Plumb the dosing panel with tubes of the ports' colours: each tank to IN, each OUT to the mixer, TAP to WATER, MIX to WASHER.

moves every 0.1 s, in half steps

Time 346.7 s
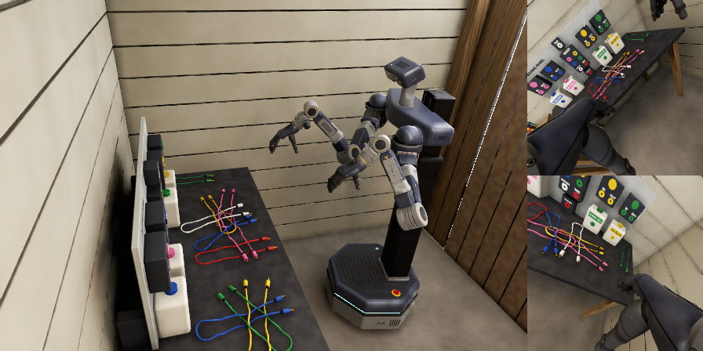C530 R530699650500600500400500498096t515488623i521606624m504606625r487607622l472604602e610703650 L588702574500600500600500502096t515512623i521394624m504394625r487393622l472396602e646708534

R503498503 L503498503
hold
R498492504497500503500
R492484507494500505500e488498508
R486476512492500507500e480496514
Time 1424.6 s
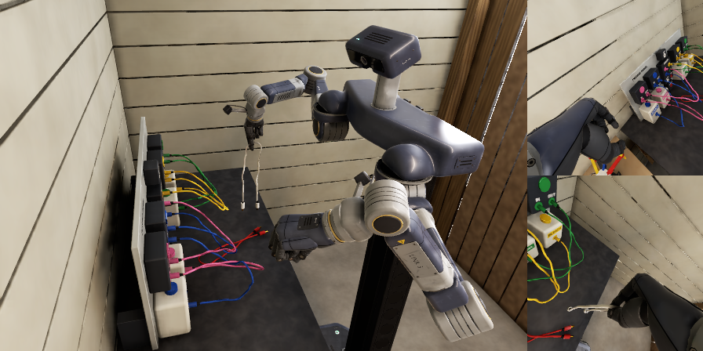C530 R492661582508598482484519597000t514541625i517550625m506545563r490543556l478541551e552603615 L513626389483596522595522479012t515472624i516434625m506456575r490460566l479461559e595642369

hold
hold
hold
hold
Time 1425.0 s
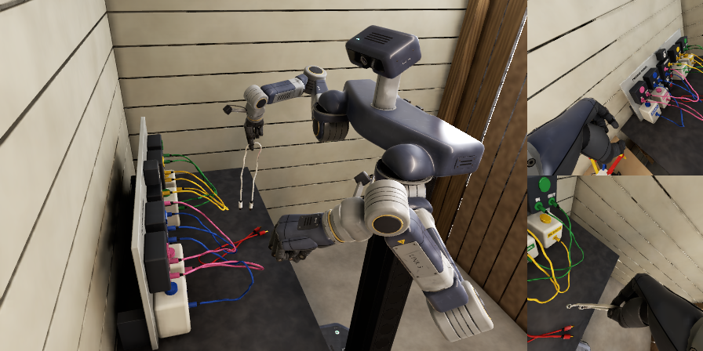C530 R492661582508598482484519597000t514541625i517550625m506545563r490543556l478541551e552603615 L513626389483596522595522479012t515472624i516434625m506456575r490460566l479461559e595642369

hold
hold
hold
hold
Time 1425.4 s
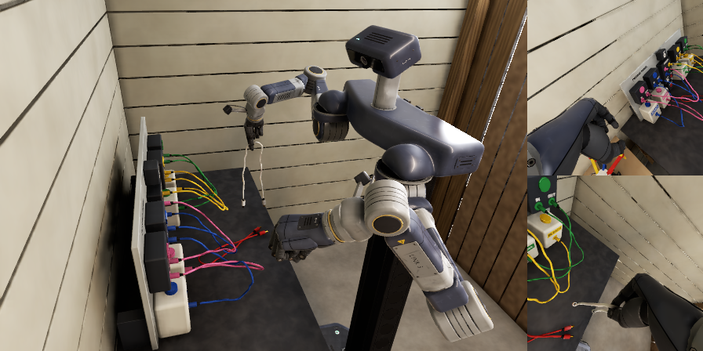C530 R492661582508598482484519597000t514541625i517550625m506545563r490543556l478541551e552603615 L513626389483596522595522479012t515472624i516434625m506456575r490460566l479461559e595642369

hold
hold
hold
hold
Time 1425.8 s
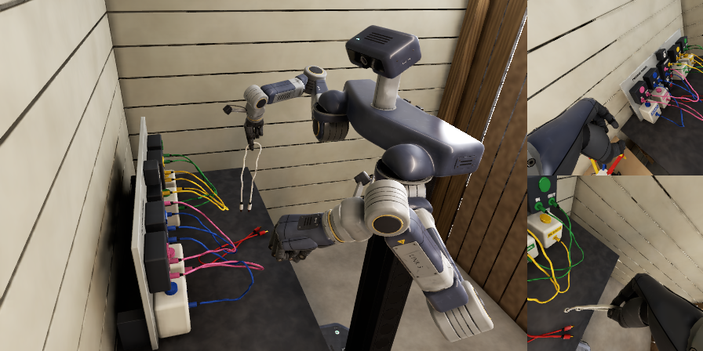C530 R492661582508598482484519597000t514541625i517550625m506545563r490543556l478541551e552603615 L513626389483596522595522479012t515472624i516434625m506456575r490460566l479461559e595642369

hold
hold
hold
hold
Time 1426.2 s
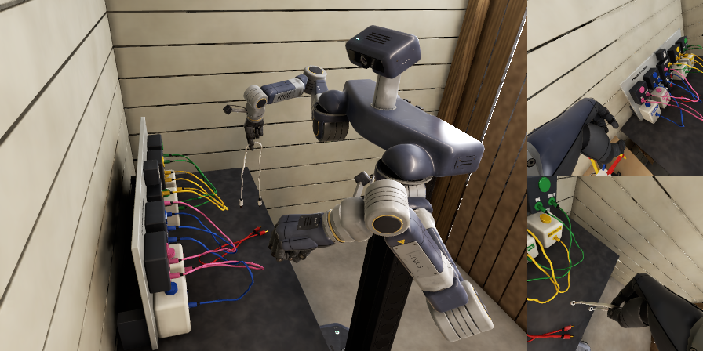C530 R492661582508598482484519597000t514541625i517550625m506545563r490543556l478541551e552603615 L513626389483596522595522479012t515472624i516434625m506456575r490460566l479461559e595642369

hold
hold
hold
hold
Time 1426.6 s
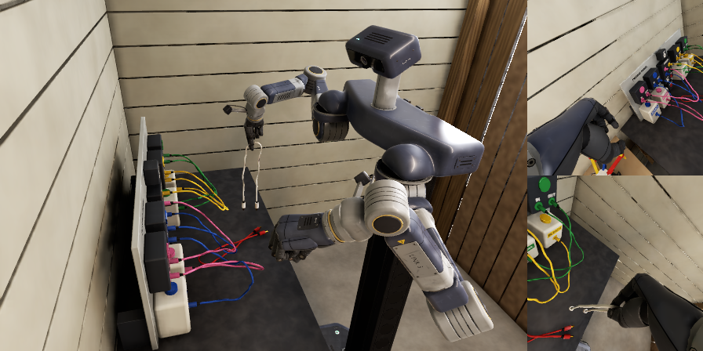C530 R492661582508598482484519597000t514541625i517550625m506545563r490543556l478541551e552603615 L513626389483596522595522479012t515472624i516434625m506456575r490460566l479461559e595642369

hold
hold
hold
hold
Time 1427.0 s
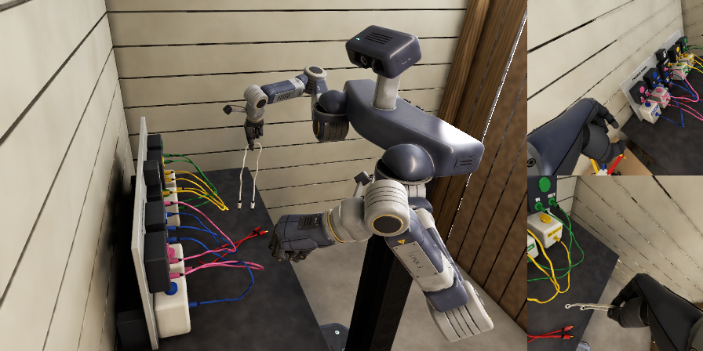C530 R492661582508598482484519597000t514541625i517550625m506545563r490543556l478541551e552603615 L513626389483596522595522479012t515472624i516434625m506456575r490460566l479461559e595642369

hold
hold
hold
hold
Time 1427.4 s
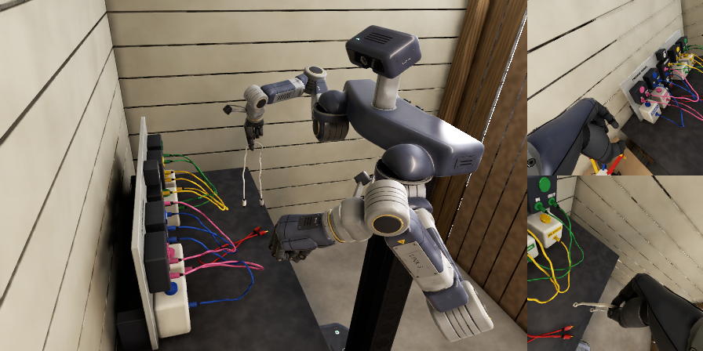C530 R492661582508598482484519597000t514541625i517550625m506545563r490543556l478541551e552603615 L513626389483596522595522479012t515472624i516434625m506456575r490460566l479461559e595642369

hold
hold
hold
hold
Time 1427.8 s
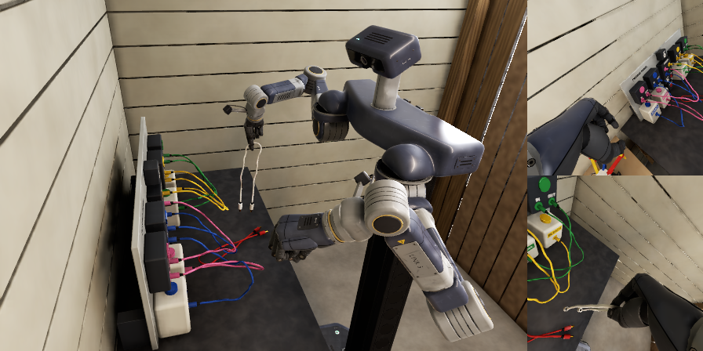C530 R492661582508598482484519597000t514541625i517550625m506545563r490543556l478541551e552603615 L513626389483596522595522479012t515472624i516434625m506456575r490460566l479461559e595642369

hold
hold
hold
hold
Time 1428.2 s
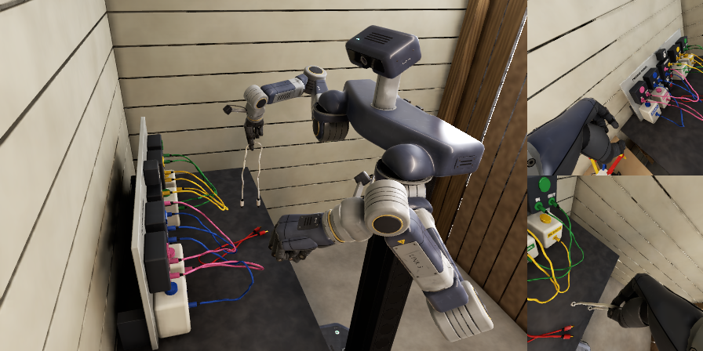C530 R492661582508598482484519597000t514541625i517550625m506545563r490543556l478541551e552603615 L513626389483596522595522479012t515472624i516434625m506456575r490460566l479461559e595642369

hold
hold
hold
hold
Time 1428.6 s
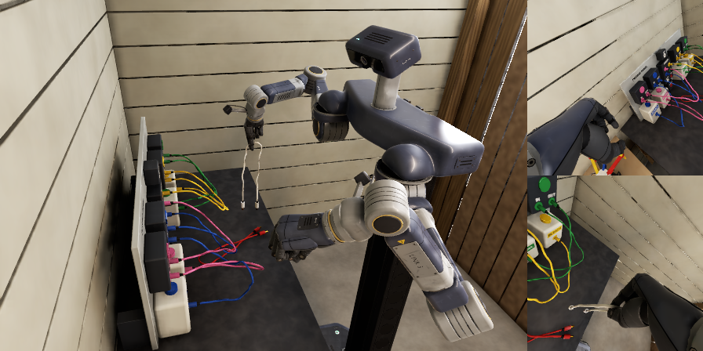C530 R492661582508598482484519597000t514541625i517550625m506545563r490543556l478541551e552603615 L513626389483596522595522479012t515472624i516434625m506456575r490460566l479461559e595642369

hold
hold
hold
hold
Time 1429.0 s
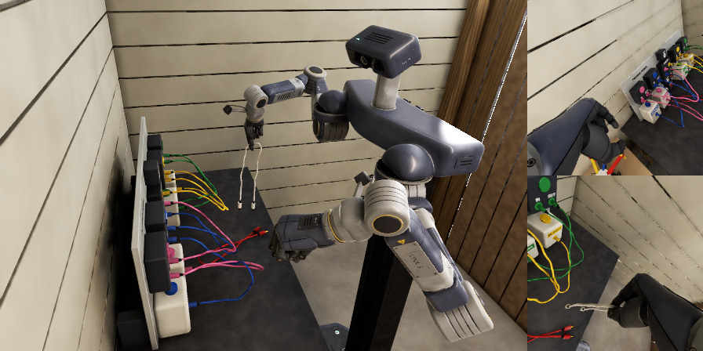C530 R492661582508598482484519597000t514541625i517550625m506545563r490543556l478541551e552603615 L513626389483596522595522479012t515472624i516434625m506456575r490460566l479461559e595642369

hold
hold
hold
hold
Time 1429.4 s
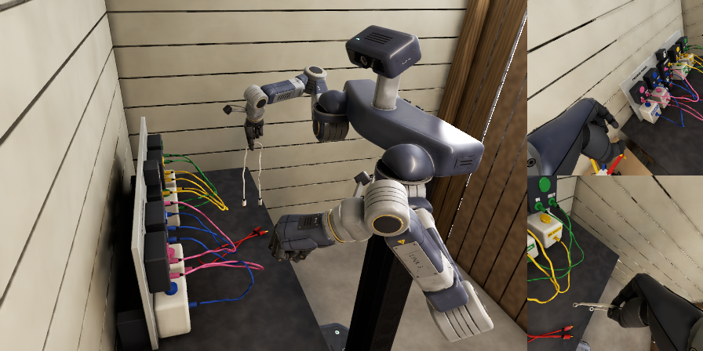C530 R492661582508598482484519597000t514541625i517550625m506545563r490543556l478541551e552603615 L513626389483596522595522479012t515472624i516434625m506456575r490460566l479461559e595642369

hold
hold
hold
hold
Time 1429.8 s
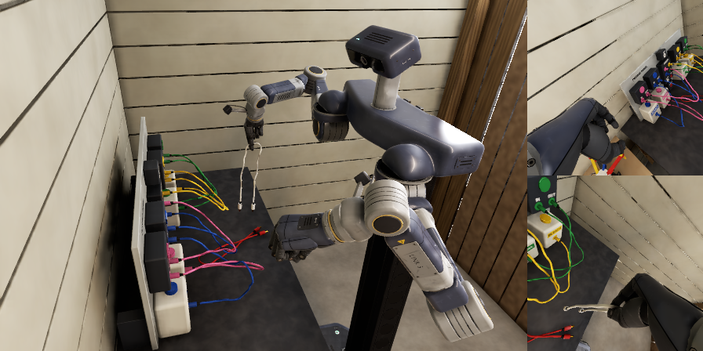C530 R492661582508598482484519597000t514541625i517550625m506545563r490543556l478541551e552603615 L513626389483596522595522479012t515472624i516434625m506456575r490460566l479461559e595642369

hold
hold
hold
hold
